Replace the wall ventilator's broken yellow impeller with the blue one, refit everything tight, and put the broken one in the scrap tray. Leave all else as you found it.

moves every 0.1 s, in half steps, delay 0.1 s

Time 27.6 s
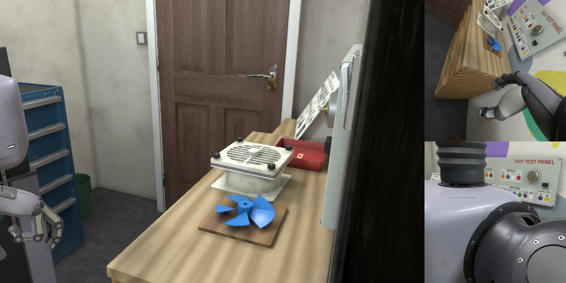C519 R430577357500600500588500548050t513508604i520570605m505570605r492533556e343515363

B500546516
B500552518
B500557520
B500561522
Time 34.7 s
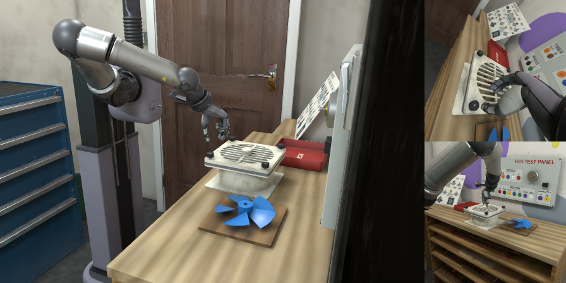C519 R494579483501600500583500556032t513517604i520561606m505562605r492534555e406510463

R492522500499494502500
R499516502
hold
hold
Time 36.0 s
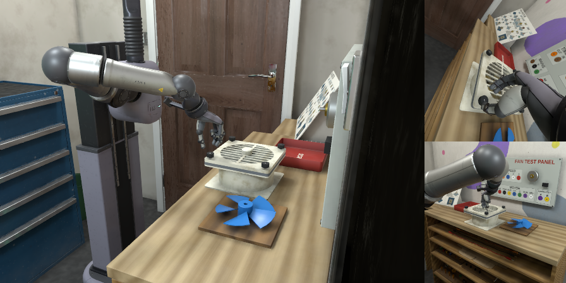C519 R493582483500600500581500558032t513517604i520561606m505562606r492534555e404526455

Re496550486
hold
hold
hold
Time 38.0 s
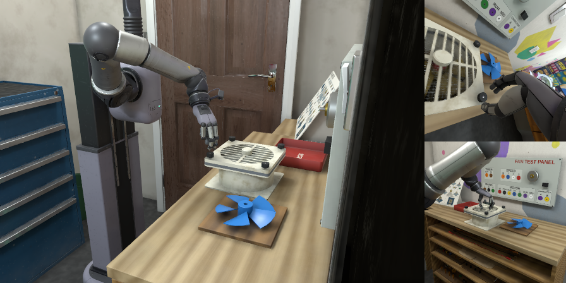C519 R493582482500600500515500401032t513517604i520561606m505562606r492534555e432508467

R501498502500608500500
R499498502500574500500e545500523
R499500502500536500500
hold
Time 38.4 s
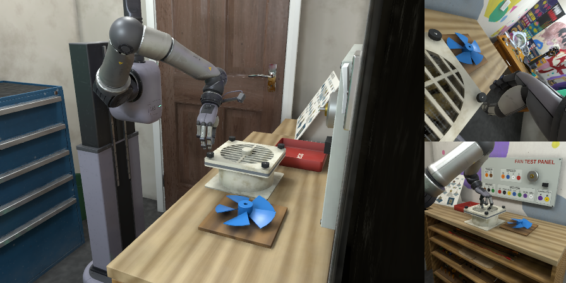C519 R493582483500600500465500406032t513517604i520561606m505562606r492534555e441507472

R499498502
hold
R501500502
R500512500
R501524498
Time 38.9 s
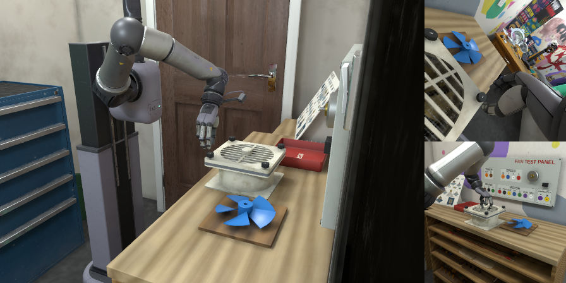C519 R493582483500600501465501406032t513517604i520561606m505562606r492534555e442507472

R501532498
R500534500
R499526502
R499516502
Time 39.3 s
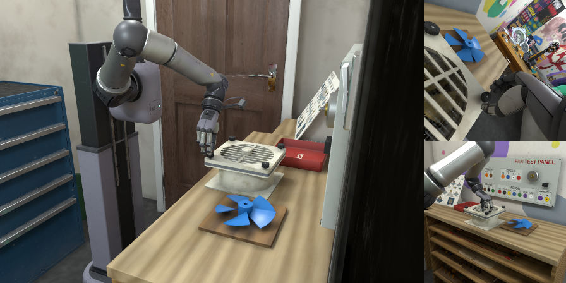C519 R493588482500600500465500406032t513517604i520561606m505562606r492534555e444509472

R499508502
hold
hold
hold
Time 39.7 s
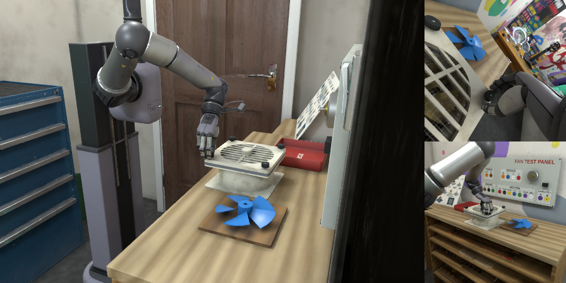C519 R493590482500600501465501406032t513517604i520561606m505562606r492534555e444509472

Rt500504500i500495500m500495500
R502498501t500509500i500491500m500491500
Rt500505499i500497499m500497499
R502498501498498499500t500501500i500497499m500497499
Rt500499500i500499500
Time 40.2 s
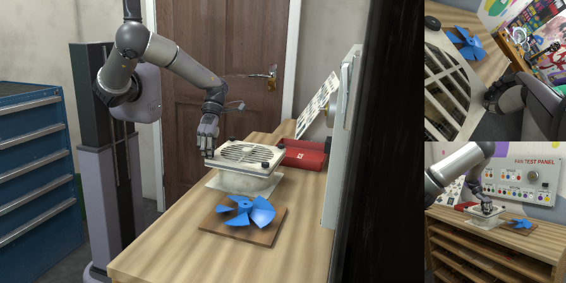C519 R493590482500600501465501406020t513523604i520555605m505556605r492534555e444509472

R502498501500490500500t500505499i500496499m500496499e495504495
R502498501500454500500t501511498i499494499m500494499r500500497e474502482
R499498502500414500500t501513496i499493498m500493498
R499498502500386500500t501510498i499495499m500496499e421502462
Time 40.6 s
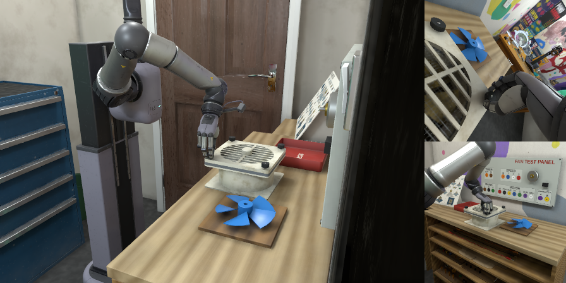C519 R494590482500600500481500402016t513524604i519553605m505553604r492534554e440509470

R499498502500376500500t500510497i500495499m500496498r500500498
R499498502500374500500t500511497i500494499m500495499r500500498
R499498502498374499500t500512496m500495498r500500498e379550443
R499498502498374499500r500500498
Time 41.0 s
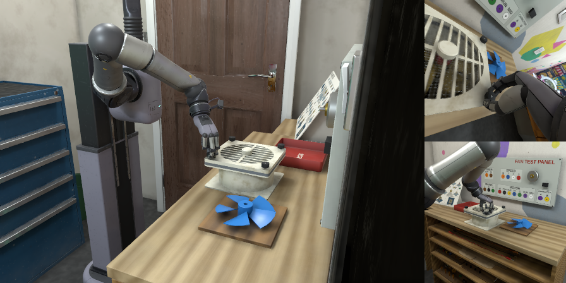C519 R493590482500600501554501416015t514525604i520552605m505552605r492534551e422513461

R499498502500374500500t499513496i499493498m500494498r500500498
R499498502500380500500
R499500502501386498500e428568482
R501500502501396498500r500501498e452564485
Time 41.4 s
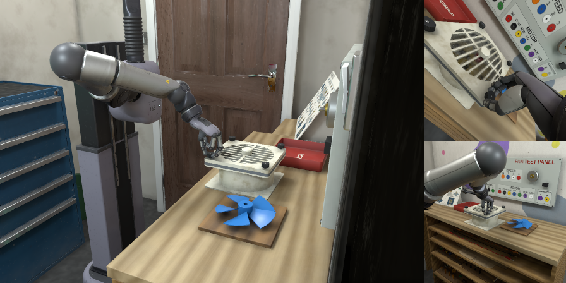C519 R493590482499600500597501477015t514525604i521552605m505553605r492534549e404525456

R499498502501404498500
R499498502500406500500
R499500502498402499500
R499500502498394499500t500512497r500501500
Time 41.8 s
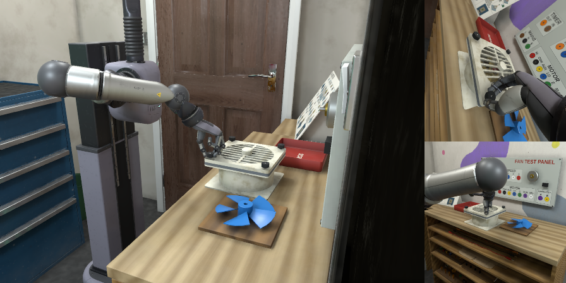C519 R493590482499600500593500536015t513525604i521552605m505553605r492535547e402531454

R500500500500386500500
R500500500500378500500
R499500502502372501500
R499500502502370499500
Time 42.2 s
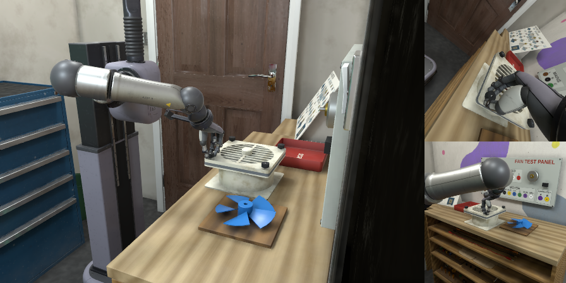C519 R493590482500600499548501588014t513526604i521552605m505553605r492536547e415530454

R501500502500370500500
R501500502500372500500
R499500502500372500500
R499500502500372500500
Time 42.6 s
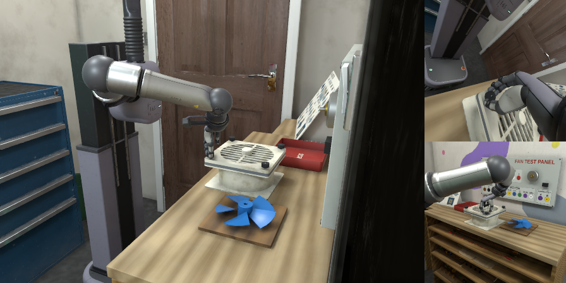C519 R493590482500600500471500596015t513525604i521552605m505553605r492536547e434528458

R499500502498380499500e576498532
R499500502498416501500
hold
hold
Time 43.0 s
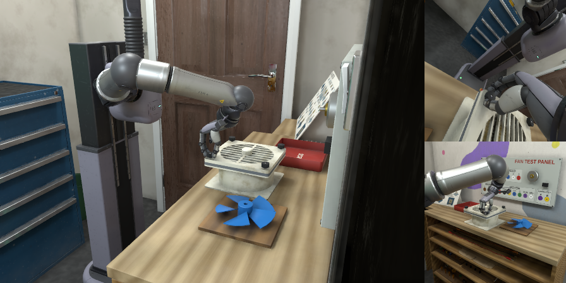C519 R493590482500600500419500559014t513525604i521552605m505552605r492536547e444527462

hold
hold
R499498502500510500500t501506498i499497499m500497498
R499498502500524500500t500501500i500500501m500499500
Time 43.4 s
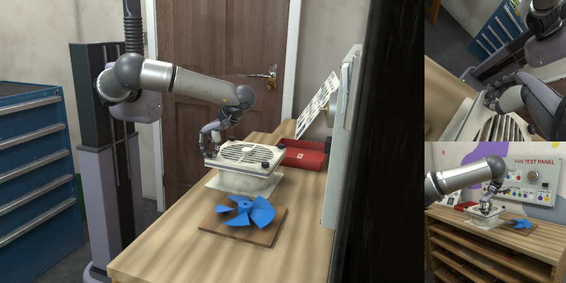C519 R493590482500600500418500557015t513525604i521552605m505552605r492536547e444527462

R499500502500560500500t500499500i500502500m500502500
R499500502498594499500t500498500i500503500m500503500
R499500502500616500500t500496500i500504499m500504500
R499498502501624498500t500495500i500506500m500505500r500499502e403508467
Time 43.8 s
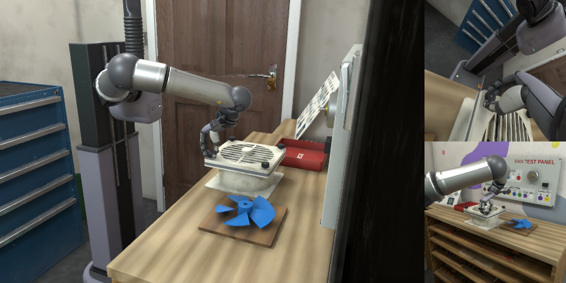C519 R493590482500600499447500585020t512523604i521554606m505555605r492536547e436527458

R499498504501626498500t500497500r500499504
R499496504500626500500m500502500r500498505
R499496504502624501500i499501500r500499505
R501498502502624499500r500499504e401520491
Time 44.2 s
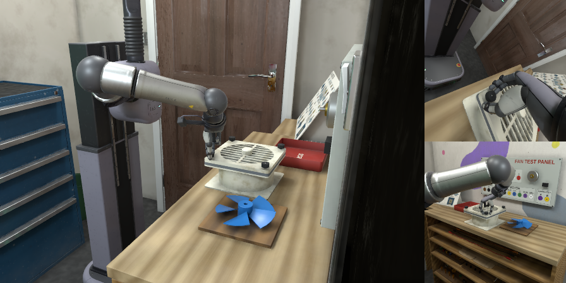C519 R493590481500600499523501597028t512519604i521559606m505559605r492534551e417529454

R501498502501622498500r500500503
R501498504501618498500
R503496505502610499500
R503496505502600499500e465500505
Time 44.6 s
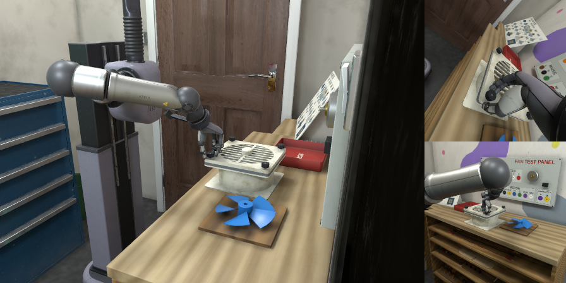C519 R493590481500600499583501556028t512519604i520559605m505559605r492534555e403530454

R501498502502594499500e479514500
R502498501501592498500e496508499
R502498501500596500500
R504498501500602500500
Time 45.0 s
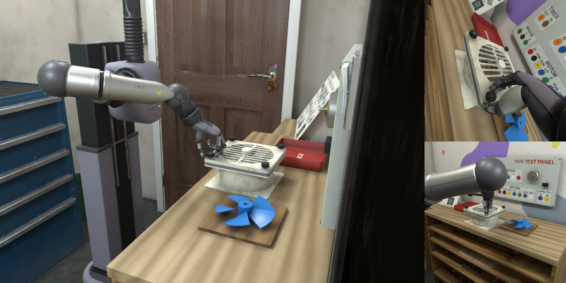C519 R493590482500600500600500501028t512519604i520559605m505559605r492534555e402530455

R504498501500612500500
R504498501499620498500e599428525
R502498501499624498500e617422541
R501498502499626498500
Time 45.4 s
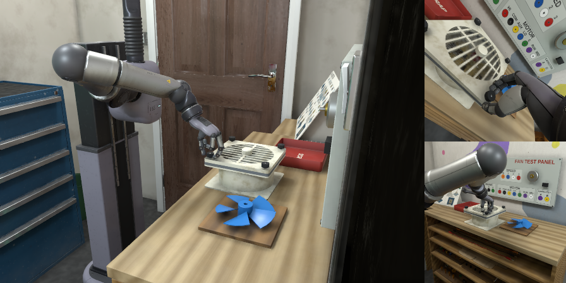C519 R493590482499600500578501437028t512519604i520559605m505559605r492534555e418517459

R501498502499628498500
R501498502499628498500
R501498502500626500500e595490547
R501498502500618500500
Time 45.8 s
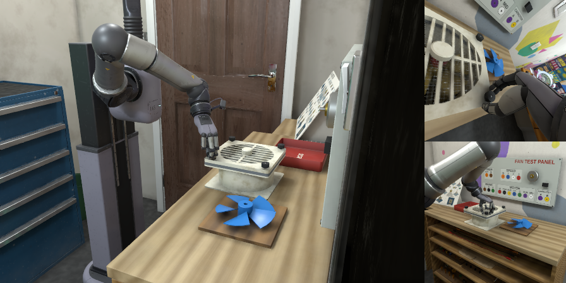C519 R493590482500600500510500400028t512519604i520559605m505559605r492534555e438509469

R501498504500582500500
hold
hold
hold
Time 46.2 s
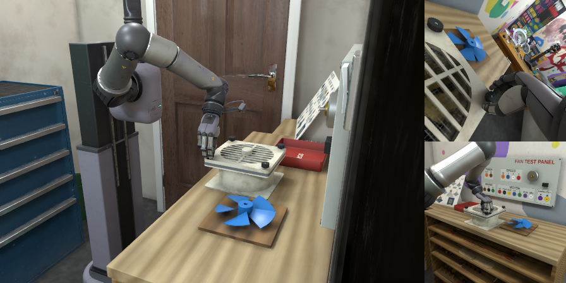C519 R494590482500600500465500406028t512519604i520559605m505559605r492534555e445510472

hold
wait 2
Rt500505500i500495500m500495500
R499498502500498500500
Ri500494500m500495500
